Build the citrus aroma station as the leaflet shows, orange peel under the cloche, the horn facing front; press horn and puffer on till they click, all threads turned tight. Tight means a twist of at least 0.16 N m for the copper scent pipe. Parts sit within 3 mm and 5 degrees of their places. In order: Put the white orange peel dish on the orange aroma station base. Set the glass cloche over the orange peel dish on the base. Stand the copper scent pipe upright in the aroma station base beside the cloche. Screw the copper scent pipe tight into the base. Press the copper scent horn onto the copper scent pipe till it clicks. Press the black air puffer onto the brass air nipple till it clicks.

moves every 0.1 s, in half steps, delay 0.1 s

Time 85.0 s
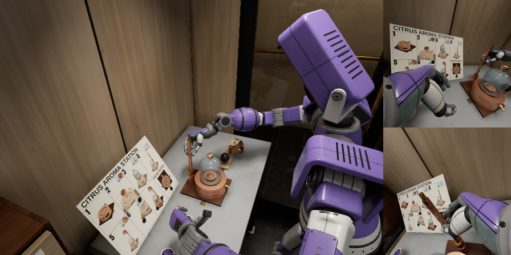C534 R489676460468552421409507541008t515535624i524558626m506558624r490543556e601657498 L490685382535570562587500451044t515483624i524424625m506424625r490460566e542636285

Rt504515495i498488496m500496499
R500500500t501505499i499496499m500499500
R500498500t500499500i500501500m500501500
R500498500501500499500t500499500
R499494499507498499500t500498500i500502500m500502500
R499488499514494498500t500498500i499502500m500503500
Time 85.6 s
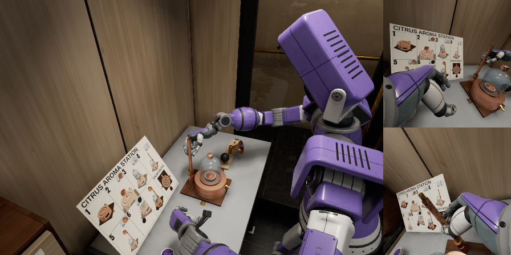C534 R490676460469553421409508541011t514533624i524560626m506559624r490543556e601657498 L490685382535570562587500451044t515483624i524424625m506424625r490460566e542636285

R499480496523492495500t500494499i499507499m500506500r500499502
R497478494530490494500t501491500i500510499m500510500r500499505
R496476496536488495500r500499505
R497476494534488493500i500504500m500505501r500499506e470462511
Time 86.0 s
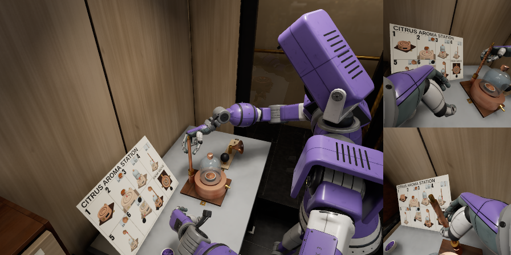C534 R489672459475567430407503536027t515526624i524568625m506567625r490542559e598653499 L490685382535570562587500451044t515483624i524424625m506424625r490460566e542636285

R497474494537488493500t500498500r500499505
R497474494537488493500r500499504
R498476491536486492500
R498474491536486492500r500500501
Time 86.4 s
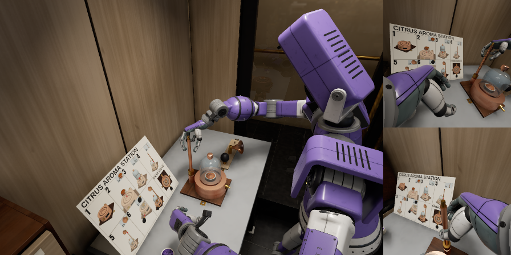C534 R489668459484584448404499528032t515523624i523571625m506571625r490540565e591646501 L490685382535570562587500450044t515483624i524424625m506424625r490460566e542636285

R497476494537488493500r500500501
R499476493537488493500
R498478491536486492500
R498476491536486492500
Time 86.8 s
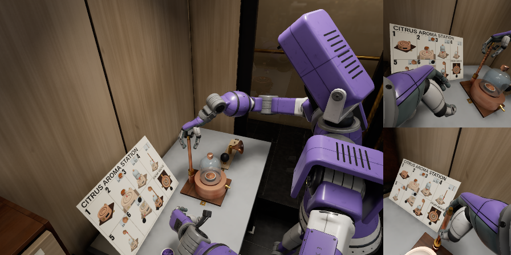C534 R489664458492595471402498519032t515523624i523571625m506571625r490540566e584639500 L490685382535570562587500451044t515483624i524424625m506424625r490460566e542636285

R498478491534488493500
R498480491533488495500
R499484496527492494500
R500490497519486497500t500502500i500497500m500497500
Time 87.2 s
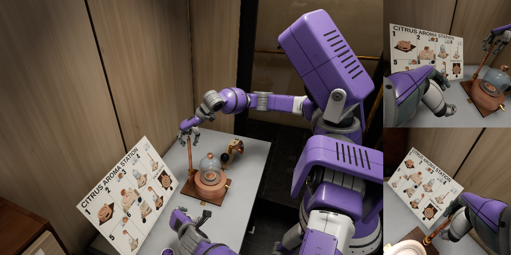C534 R489659457498600494400499509032t515523624i523571625m506571625r490540566e576633498 L490685382535570562587500451044t515483624i524424625m506424625r490460566e542636285

R500496497510452499500i500498500m500498500
R501498499504414499500t501509498i500495499m500495498r500500498
R500498503500396500500t500501500i500499500m500499500r499500500
R497498503497390500500t500506499i500496499m500496499r500500499
